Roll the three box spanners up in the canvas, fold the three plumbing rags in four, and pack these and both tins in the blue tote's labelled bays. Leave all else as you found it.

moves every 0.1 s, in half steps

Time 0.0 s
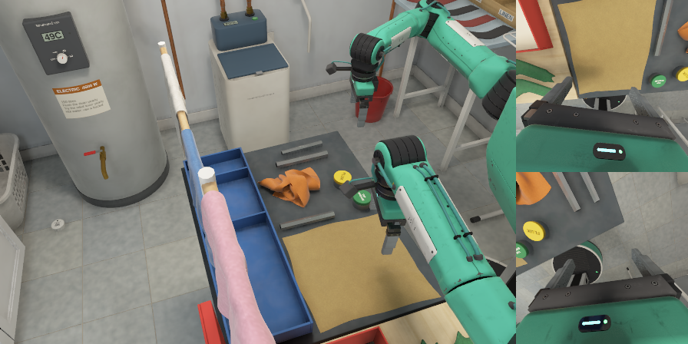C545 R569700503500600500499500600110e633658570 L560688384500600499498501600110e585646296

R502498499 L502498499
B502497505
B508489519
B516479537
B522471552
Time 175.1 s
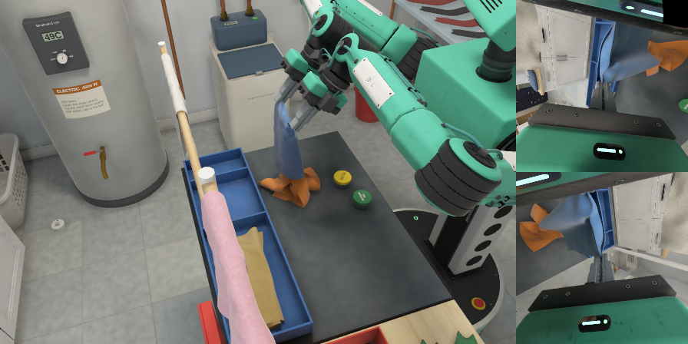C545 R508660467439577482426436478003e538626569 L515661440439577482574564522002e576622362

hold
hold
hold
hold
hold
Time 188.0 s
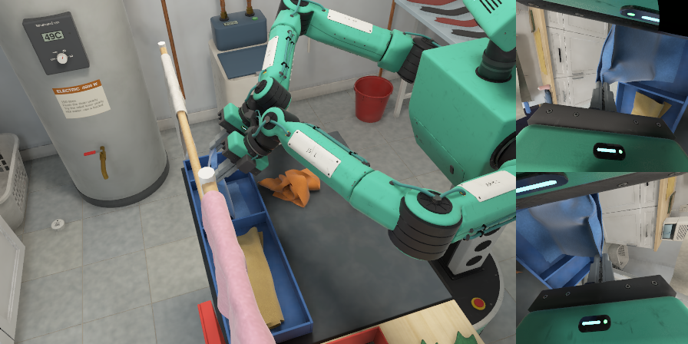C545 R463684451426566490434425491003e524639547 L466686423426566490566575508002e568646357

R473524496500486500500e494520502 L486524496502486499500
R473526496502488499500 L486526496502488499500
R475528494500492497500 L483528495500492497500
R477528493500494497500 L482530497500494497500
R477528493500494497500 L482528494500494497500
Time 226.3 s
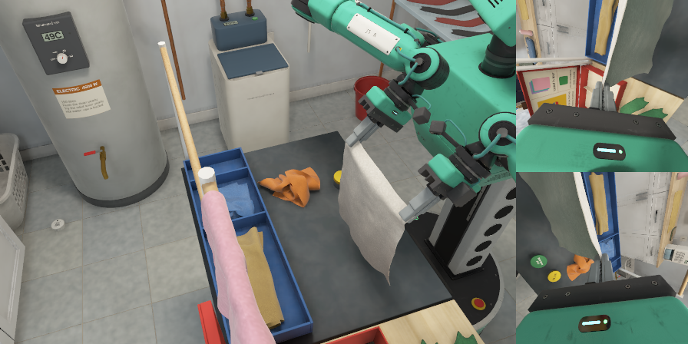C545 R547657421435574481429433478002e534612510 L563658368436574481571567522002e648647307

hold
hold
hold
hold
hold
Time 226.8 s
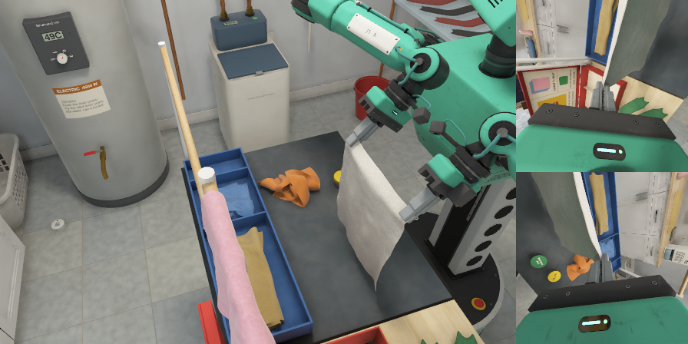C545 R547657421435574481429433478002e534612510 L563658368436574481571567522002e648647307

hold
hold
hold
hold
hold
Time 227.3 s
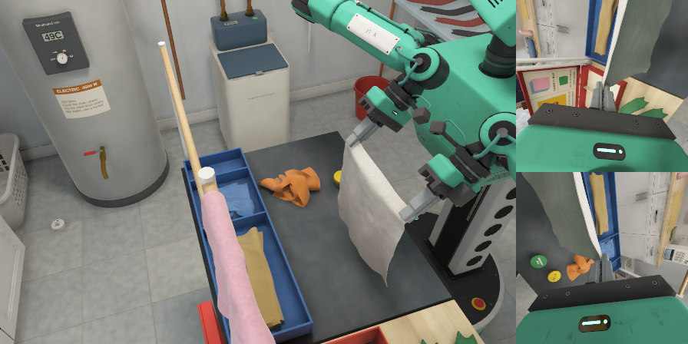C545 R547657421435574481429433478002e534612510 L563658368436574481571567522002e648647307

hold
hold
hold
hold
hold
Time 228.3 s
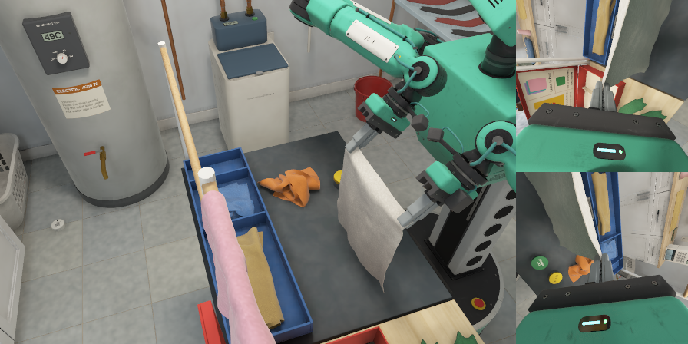C545 R547662421435574481429433478002e533614509 L563663368436574481571567522002e649649307

R490532500 L492532499
R483528498 L482524497
R475522494 L475520494
R472518494 L472518494
R471518495 L472518494
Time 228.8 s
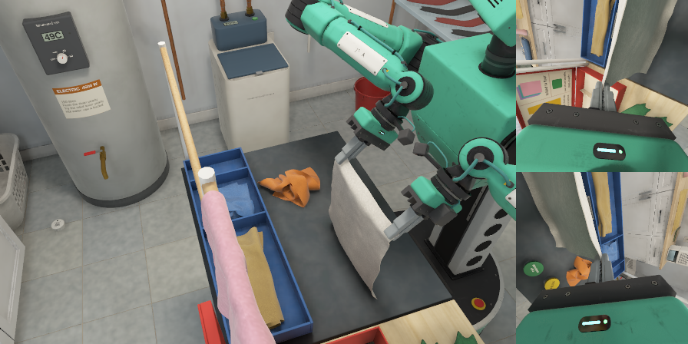C545 R541669419436574481429433478002e530619509 L557670366436574481571567521002e647652306

R472518494e493512503 L472518494
R475520494 L473520496
R476522496502500499500 L476520496
R476524496 L476520496500500500500
R475522494499500498500 L475522494
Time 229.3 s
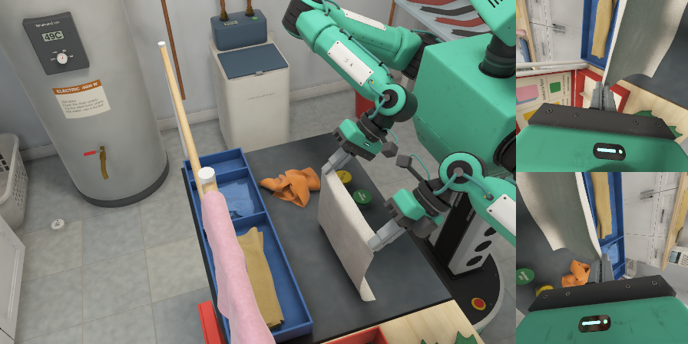C545 R533675417436575482429433478002e528622510 L550676364436574481571567522002e644654306

R476524496 L475524494
R476524496 L476522496502500499500
R475524494 L478522495
R475524494 L477522493
R476524496502500499500 L476524496499500498500
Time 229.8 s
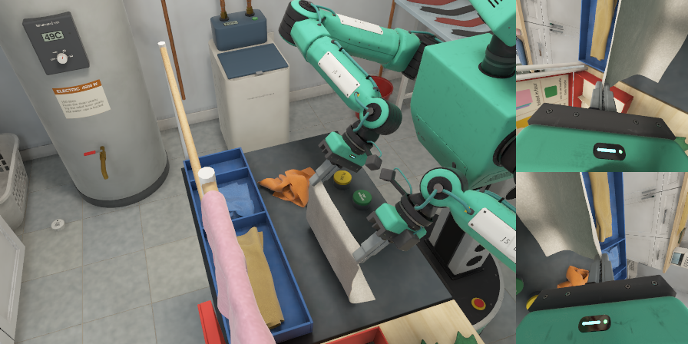C545 R526682415436575481428434478002e525628510 L543683362437575481572566522002e641657306

R476522496 L476522496e486498501
R476522496 L476522496e488498502
R476524496499500498500e494516499 L475522494e486508501
R478524495 L475522494502500499500
R476522496500500497500 L478522495
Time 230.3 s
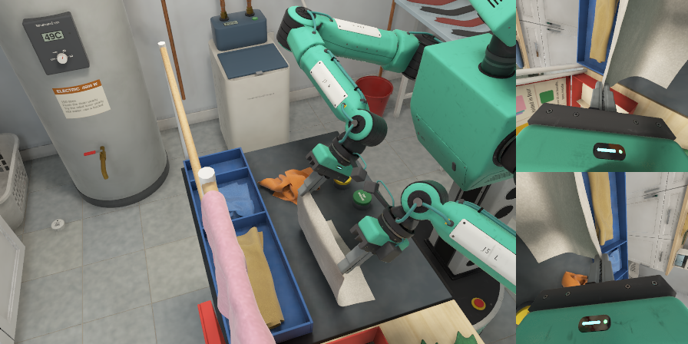C545 R520688413437576482428435478002e524632510 L536689360437576482573565522002e637658307

R476524496 L478522495
R476524496 L476522496500500497500
R479522496 L478522495
R487512497 L487512497
hold
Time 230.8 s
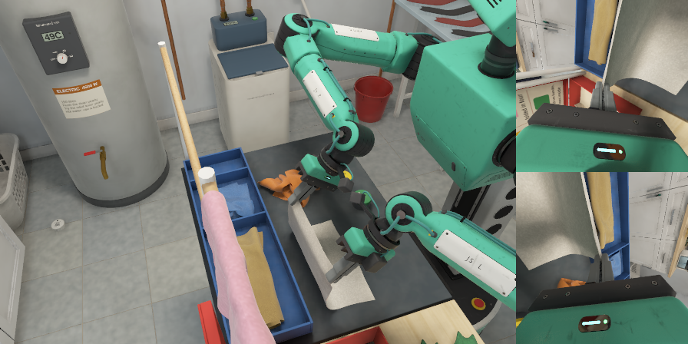C545 R514694411438576482427436478002e522636509 L531695358439577482573564522002e633660307

hold
hold
L501498504
hold
R496504501502500499500 L496504501
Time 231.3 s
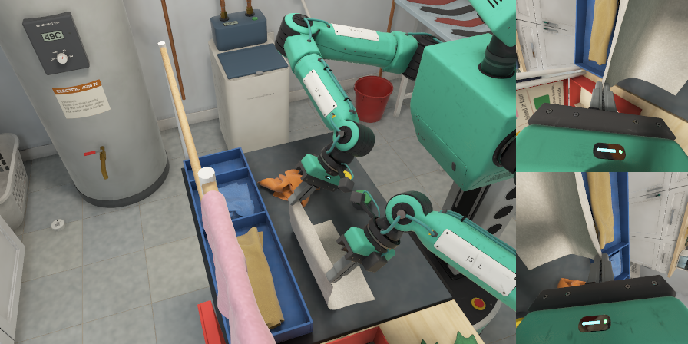C545 R514694411438576482427436478002e522636509 L531695358439577482573564522002e633660307

R486514498 L485514497
R480524498500500497500 L479524496
R482528497 L482526497500500497500
R496524501 L498522501
R518516506 L518514506500500500500
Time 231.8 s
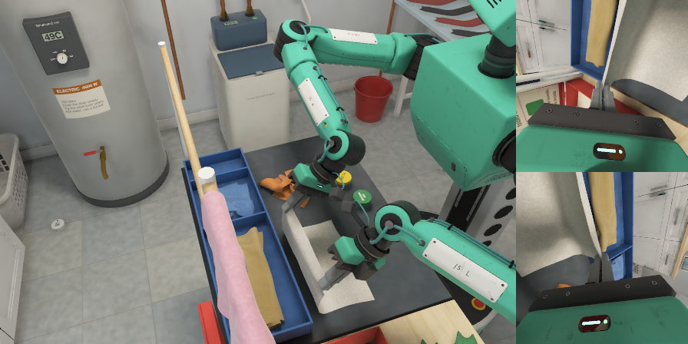C545 R511701410439577482426437477002e521640508 L527702358440578482574563523002e631662308

R533508512498500501500 L532508510500500503500
R537504514 L536506512
R536506512501500502500e502496493 L536506512
R533510512501500502500e502498490 L534508511
R533512512e501502494 L534512511498500501500
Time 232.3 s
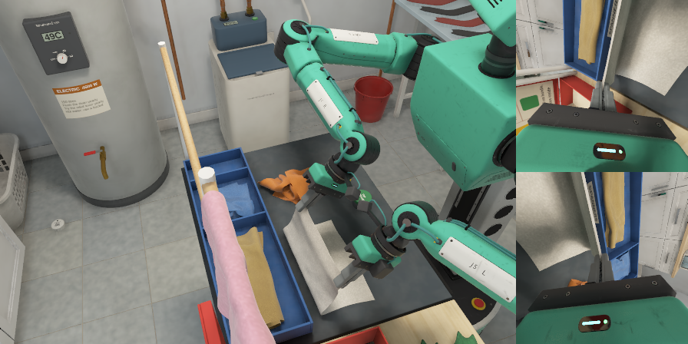C545 R520703413438577482427436477002e522640507 L537704360438577482573564522002e637663306

R533514512e499508493 L533516512
R533516512e499508493 L530516512
R532518510e500508490 L530518512
R529520510 L530520512
R527522511 L529520510
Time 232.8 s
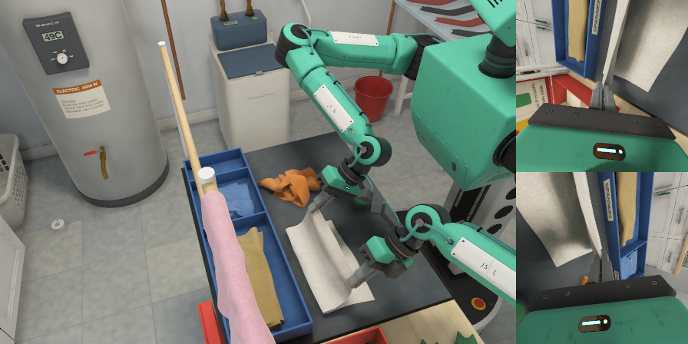C545 R528708415438577482427436478002e522642505 L544709363438576482573565522002e641665306

R527524511 L528524509
R525526508 L525526508
R522528508 L522528508
R522528508 L520528509e509506498
R519530508 L519528508e507506499
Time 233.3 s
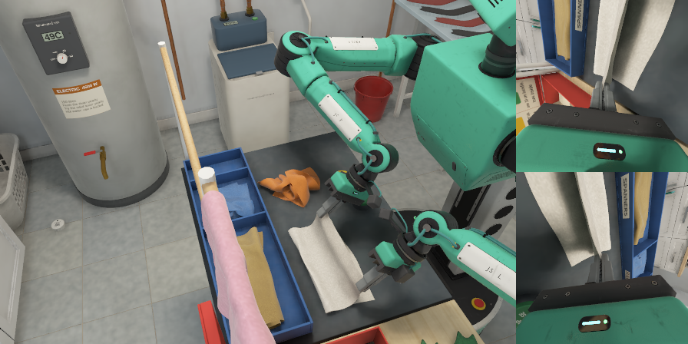C545 R534716417438577482427436477002e521646503 L550717364438576482573565522002e645668305

R519530508 L518530506e506508501
R516532507 L516532507e503510500
R515532506 L515532506
R512528506 L512526506
R508518504 L508518504
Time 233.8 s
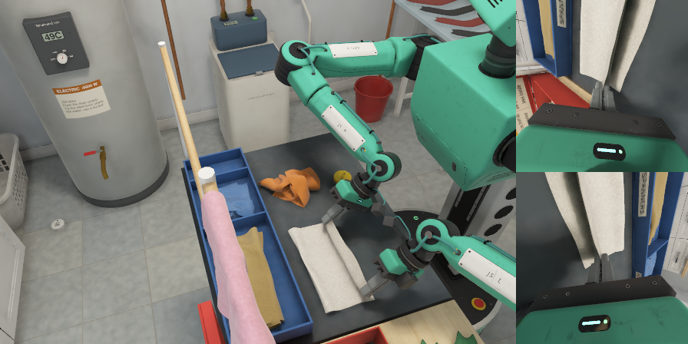C545 R538724418438577482427436477002e521651500 L554725365438576482573565522002e647670305

R504510505 L505508503
L503502503
hold
hold
R498492501 L498492501
R496484501 L494484499
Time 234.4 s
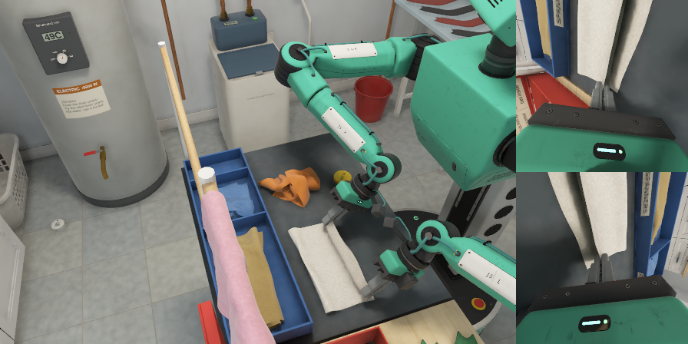C545 R538725418438577482427436477002e521652500 L554726366438576482573565522002e647670305

R492472499 L490472498
R487464497 L486462498
R481460495e503470510 L482460497
R476462496e501474514 L478462495
R474464493e500482516 L474464493
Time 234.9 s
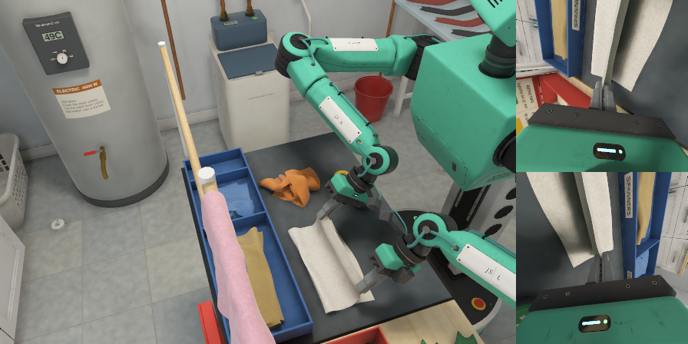C545 R533716417438577482427436477002e521646502 L550717364438576482573564522002e645668305

R471466493e500486513 L471466493
R469468494e500486513 L469468494
R469468494e500486513 L469468494
R468470492 L469468494
R468472492 L470470491
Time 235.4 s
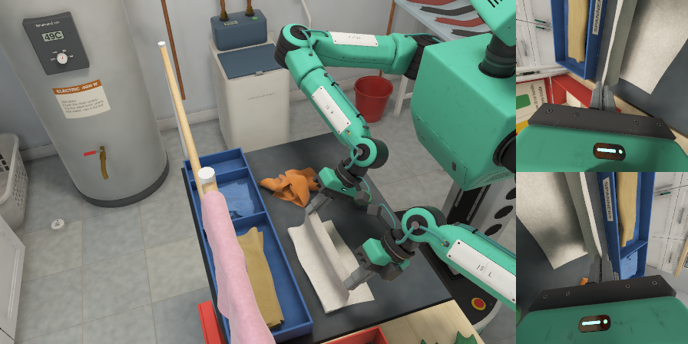C545 R525708414438577482427436477002e521642506 L541709362438576482573564522002e640665306

R465478492 L465476492
R462484492499500498500 L461484490502500499500
R461492490 L460490489
R460494489500500497500 L458492490500500497500
R460494489 L460494489e469490507
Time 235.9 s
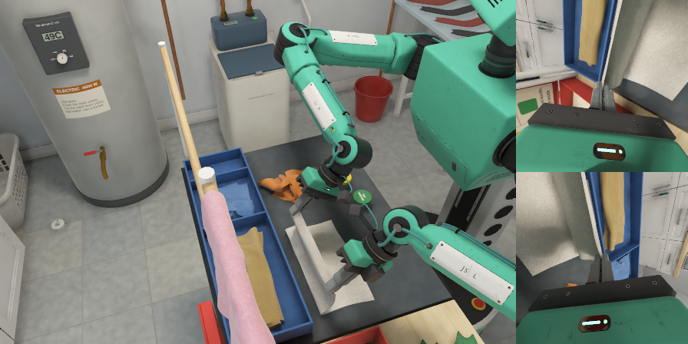C545 R514705411439578482426437477002e521642508 L530706358439577482574563522002e633664307

R462494492 L462494492500500497500
R473496496500500500500 L475494494
hold
R515498506e502494499 L515500506
R536500512 L534502511
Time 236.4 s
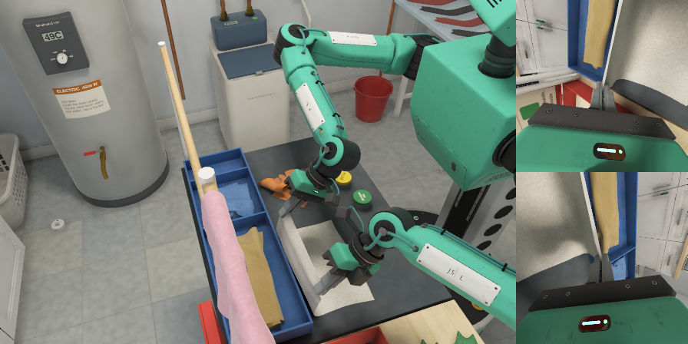C545 R509705410440578482425437477002e521642508 L526705357440578482575562523002e630662308

R544504513 L545504515498500501500
R543508515500500500500 L544506516
R540514514 L540512514498500501500
R540518514500500503500 L538518513
R538522513 L537522511
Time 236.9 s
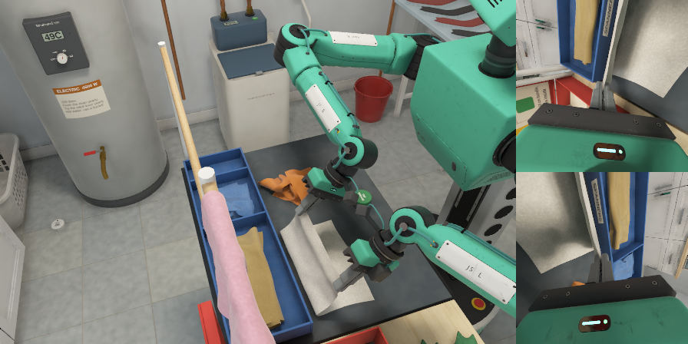C545 R520708413439577482426436477002e521643507 L537708360439577482574564522002e637664306

R538522513 L536522512501500502500
R536524512e500508490 L536524512
R533524512e500510490 L534526514
R530528512e500514487 L533528512
R530532512500500500500 L529530510
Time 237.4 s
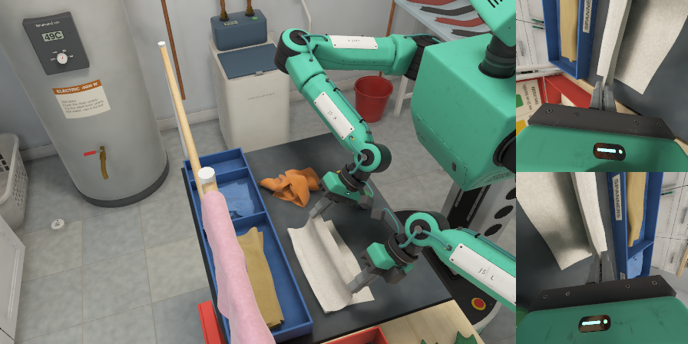C545 R529715416438577482427436477002e521645504 L546716363438577482573564522002e643667306

R530532512 L529532510
R529532510 L529532510
R526534510 L526534510
R523534510 L522534508
R518526506 L518526506
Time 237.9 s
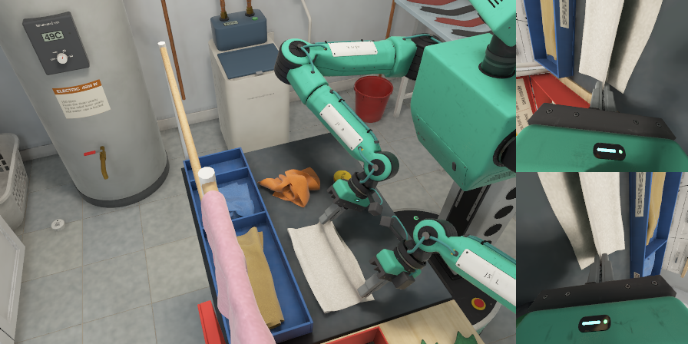C545 R536723418438577482427436478002e521651500 L552724365438577482573564522002e646670305

R512516506 L512514506
R507506505
L503500503
hold
hold
R504500502 L504500502498500501500
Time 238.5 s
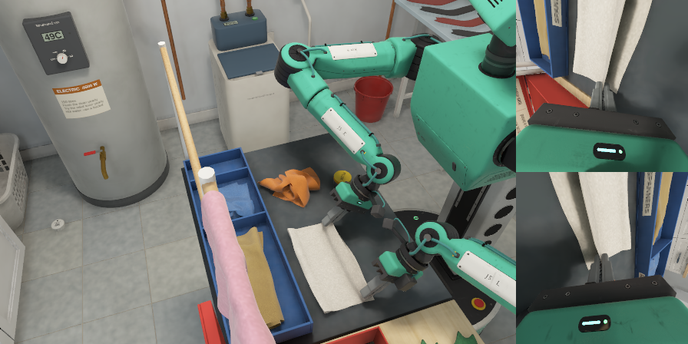C545 R538726418439577482427436477002e521653499 L554727366438577482574564522002e647671305

R508500504498500501510 L508500504498500501510
R509500505500500500506 L508500504499498498506
R508498504 L508498504500500497505
R508496504502500496500 L509496505502500496500
R512494506502500493508 L512494506502500493503
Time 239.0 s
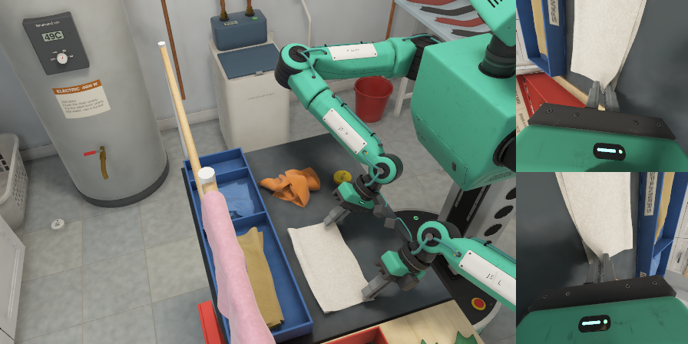C545 R540726419439578483426437477006e521653499 L556727366440578482574563523011e647671305

R518492509503500487500 L518490509503500487500
R523490510503500482500 L523488510505500483500
R525490508506500479500 L526488510506500479500
R525490508506500479505e498496510 L525490508506500479505e493484498
R521486506505500481500 L519486508505502481500e488482502
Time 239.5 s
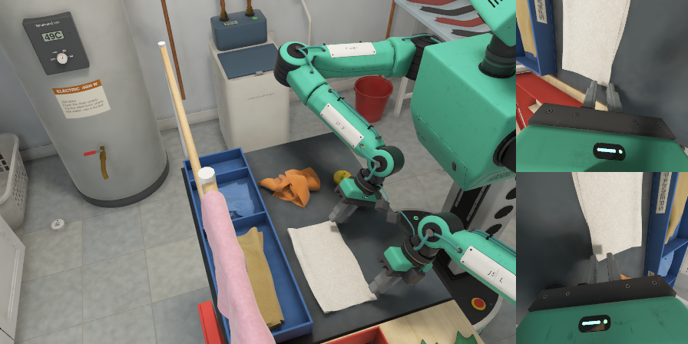C545 R545724421452587486417450475019e520653502 L561725368452587486583550525019e647668305

R515480506505502481503 L513480510505502481503
R508476507505502481500 L505476509505502481500
R504474505505502481504 L500474510505502481503
R504474502503502482500 L499472508503502482500
R504474502505504483503 L501472507503502485504
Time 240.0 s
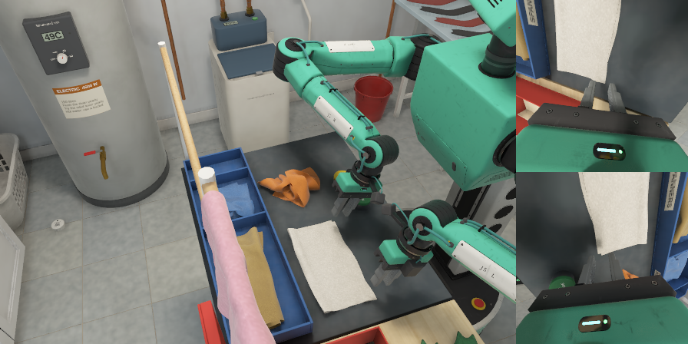C545 R547718421468594491409467474026e519652506 L563719370468594491591533526025e642664306

R503474503505504483500 L502474509505502483500
R503474503503502485500 L501474507505502483500
R503480503501500489500 L501478507503502487500
R503488503502500493500 L499486506501502492500
L501492504
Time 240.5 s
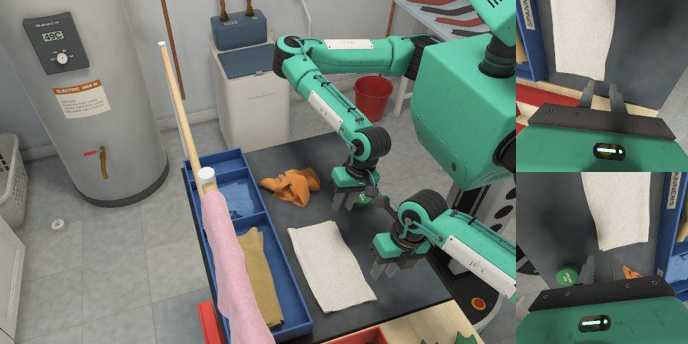C545 R547713422479598494406478475029e519651508 L563714371480598494595521525029e637662306

hold
R501498502
hold
R503498503499502498500
R501498502499506498500 L497498505500504500500
R500498503499510498503 L490498510499510498503
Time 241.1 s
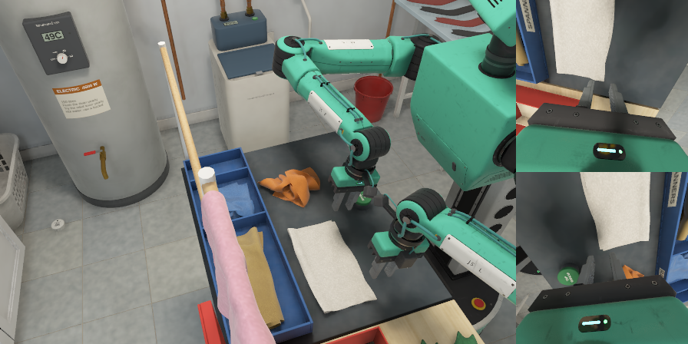C545 R548713421480598495405479477029e519652508 L562714372480598495595521522029e636662307

R500500503497518497500 L481496518497520497500
R500500503496528495500 L472494525498528494500
R497500503496532495500e500500500 L467494529498532494500
R497500503496532495500 L468494531498532494500e449486516
R500500503496532495500 L470494529496532495500e452490513
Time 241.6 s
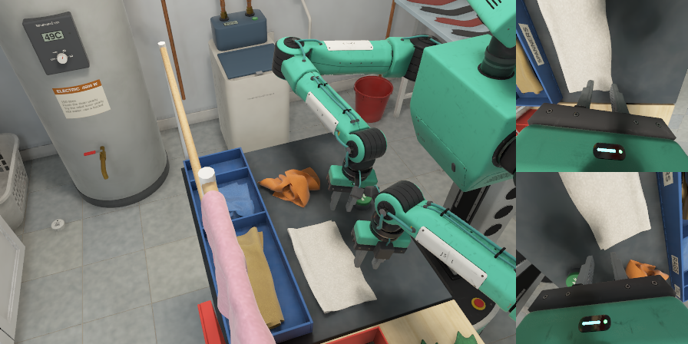C545 R547714422483599497401483503032e519652508 L554713378484599497599516496032e625660309

R500498503496532495500 L467492529496532495503e449496516
R498498501496532495503 L467494529498532494500e450496517
R500504503496532495500 L469496528498532494500e452494520
R498502501496532495500 L469494528499532496500
R498498501496532495500 L467492529497532497500
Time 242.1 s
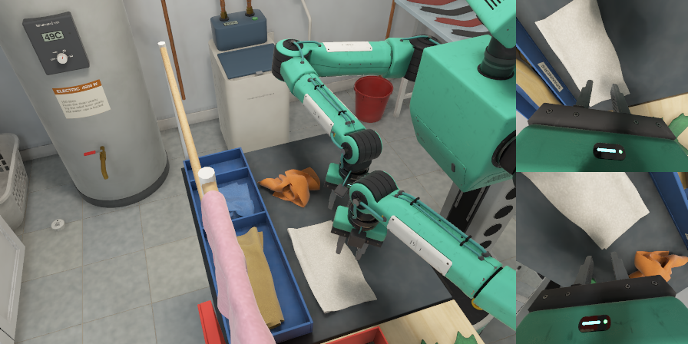C545 R546714421487599498406488533035e519654509 L545712385489599500594510467035e612658314

R498500501496532495500 L470494529496532495500
R500502503496532495500 L470496529498532494503
R500502503498532494503 L469498528498532494500
R498502501498532494500 L469500528498532494500
R498504501496532495500 L471502528496532495500
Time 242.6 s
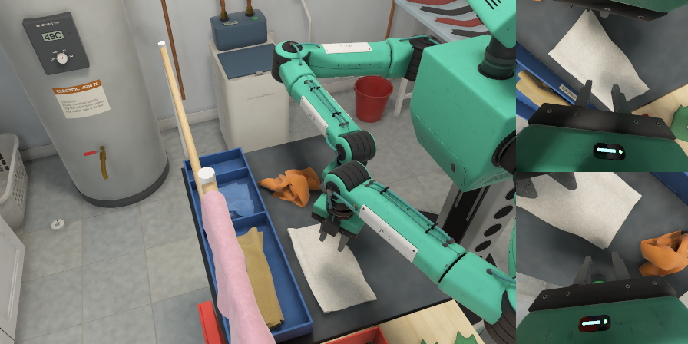C545 R545715421492600499420494560038e518656509 L536712392495600500580504440038e600658321

R498506501497532497500 L471504531496532495500
R496508501497532497500e498504504 L468508534499532496500
R494512499495532497500 L465514539499532496500
R492514499495532497500 L463522543499532496500
R493518501496532495500 L464526544498532494500
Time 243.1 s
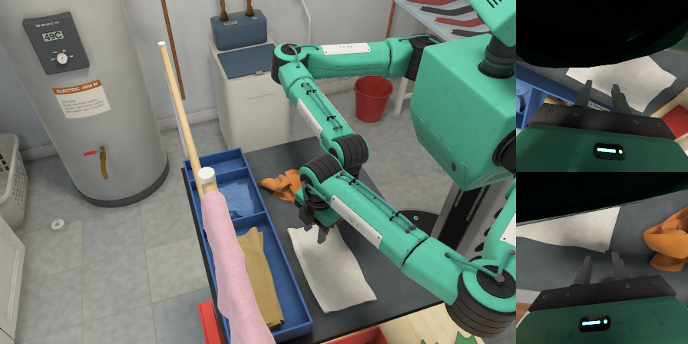C545 R544718421495600498441499581038e518658510 L527716401500600499559499419038e587659330

R492518499495532497500 L464528542496532495500
R492520499495532497500 L467530542497532497500e456512544
R492520499495532497500 L467530542499532496500e455512549
R492518499497530497500e499516506 L466528540499530496500e458514547
R494514499497522497500e500510500 L474522531497522497500
